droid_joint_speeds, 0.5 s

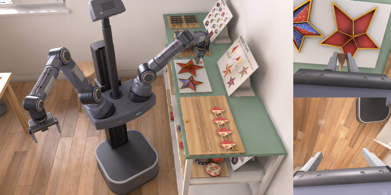R joints 41 -2 -1 86 -15 82 -42, 283 -514 292, 0 0 -100, 0 100 0, 110. L joints 71 34 -45 71 27 69 -53, -12 702 91, -5 -9 -100, -87 49 0, 25. Torso joints 536. Base. Camera 1306 -501 1355, -64 36 -68, 51 86 -3

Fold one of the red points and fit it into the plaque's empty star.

[0.00, 0.00, 0.00, 0.00, 0.00, 0.00, 0.00, 0.00, 0.18, 0.19, 0.05, -0.18, 0.04, 0.06, -0.06, 0.83, 0.000, 0.000, 0.000, 0.000]
